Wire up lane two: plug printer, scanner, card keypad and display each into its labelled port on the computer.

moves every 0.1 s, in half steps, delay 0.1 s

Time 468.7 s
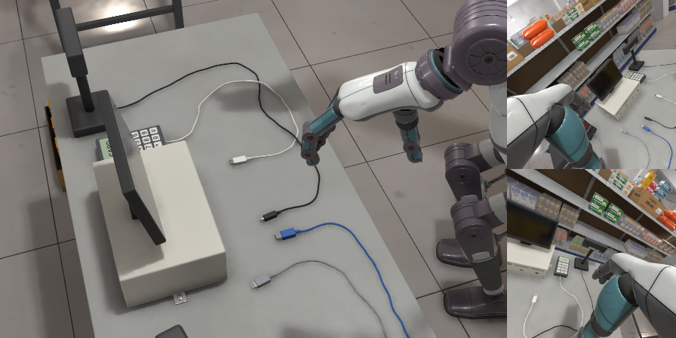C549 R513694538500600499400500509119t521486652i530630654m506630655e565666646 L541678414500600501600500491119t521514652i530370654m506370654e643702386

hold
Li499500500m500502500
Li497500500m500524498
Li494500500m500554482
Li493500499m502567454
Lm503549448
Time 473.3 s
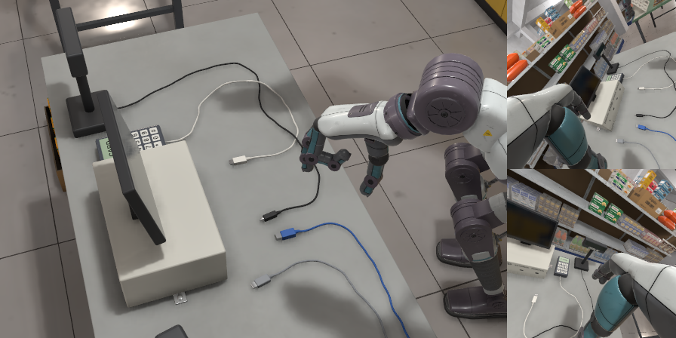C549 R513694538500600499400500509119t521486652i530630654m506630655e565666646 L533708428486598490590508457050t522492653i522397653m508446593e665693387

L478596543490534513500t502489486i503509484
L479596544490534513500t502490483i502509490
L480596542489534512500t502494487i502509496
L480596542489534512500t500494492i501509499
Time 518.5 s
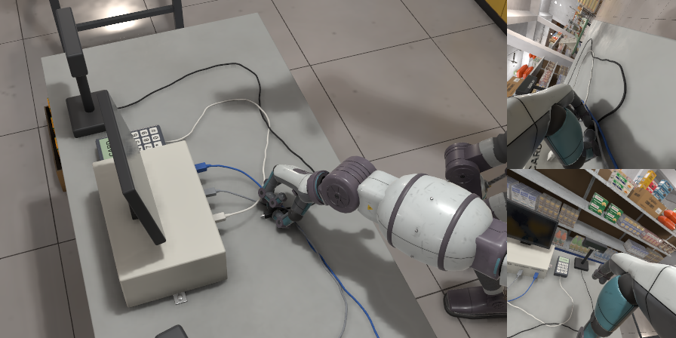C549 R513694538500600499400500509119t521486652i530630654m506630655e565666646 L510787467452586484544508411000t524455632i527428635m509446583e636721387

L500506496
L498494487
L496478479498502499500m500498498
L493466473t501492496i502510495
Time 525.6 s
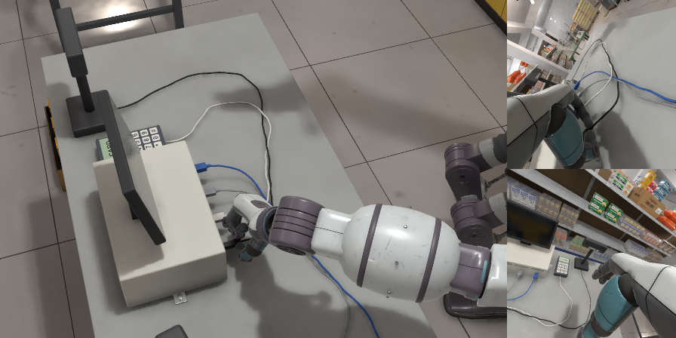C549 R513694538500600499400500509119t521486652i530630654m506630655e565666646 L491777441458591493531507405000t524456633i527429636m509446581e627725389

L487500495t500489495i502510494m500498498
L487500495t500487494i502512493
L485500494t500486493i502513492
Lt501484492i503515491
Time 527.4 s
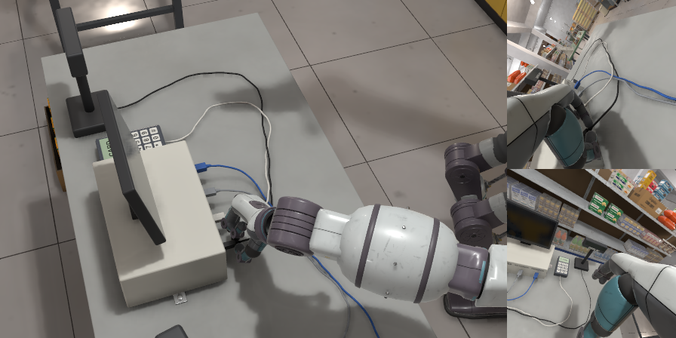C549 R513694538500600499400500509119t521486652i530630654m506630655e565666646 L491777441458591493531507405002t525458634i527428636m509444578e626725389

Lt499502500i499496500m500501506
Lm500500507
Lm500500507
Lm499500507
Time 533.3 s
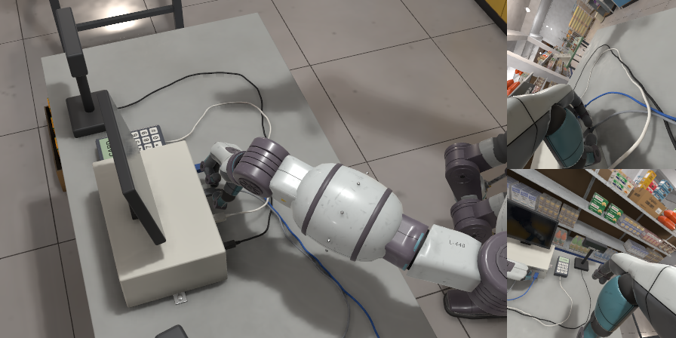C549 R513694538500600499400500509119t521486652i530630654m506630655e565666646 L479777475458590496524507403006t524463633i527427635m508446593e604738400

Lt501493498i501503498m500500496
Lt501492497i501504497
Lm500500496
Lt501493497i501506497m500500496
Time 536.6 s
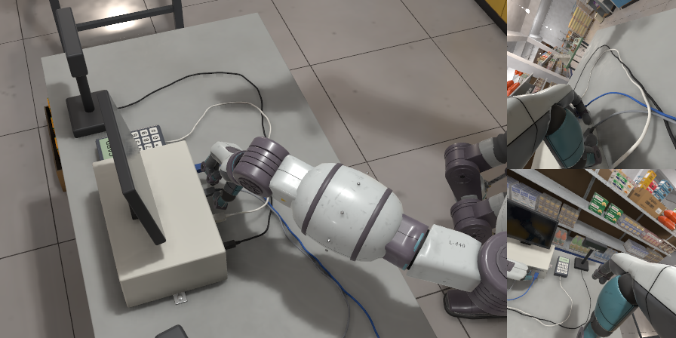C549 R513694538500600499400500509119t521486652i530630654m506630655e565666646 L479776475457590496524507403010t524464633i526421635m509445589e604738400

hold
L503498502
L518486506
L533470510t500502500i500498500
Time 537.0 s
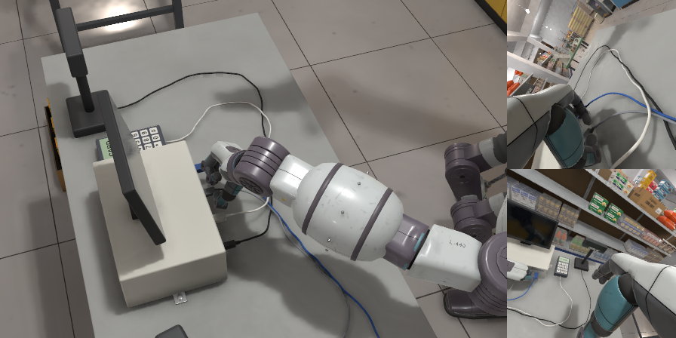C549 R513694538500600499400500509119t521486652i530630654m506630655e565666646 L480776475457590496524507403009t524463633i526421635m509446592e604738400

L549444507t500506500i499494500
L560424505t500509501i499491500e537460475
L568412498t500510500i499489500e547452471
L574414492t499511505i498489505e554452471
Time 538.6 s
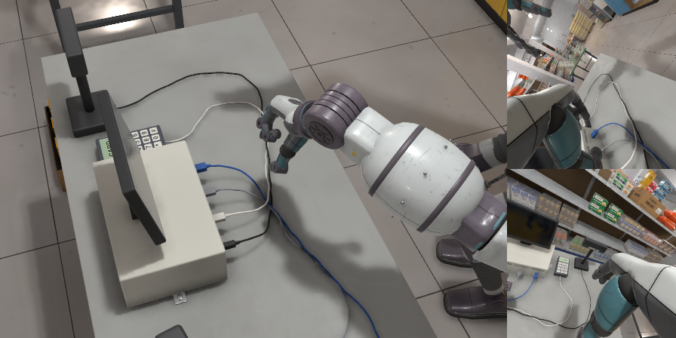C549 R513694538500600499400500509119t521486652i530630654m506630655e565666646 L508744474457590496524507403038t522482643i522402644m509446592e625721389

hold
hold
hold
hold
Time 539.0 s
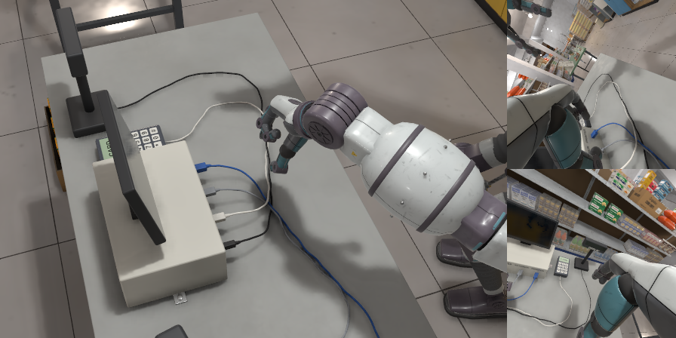C549 R513694538500600499400500509119t521486652i530630654m506630655e565666646 L508744474457590496524507403038t522482643i522402644m509446592e625721389

done
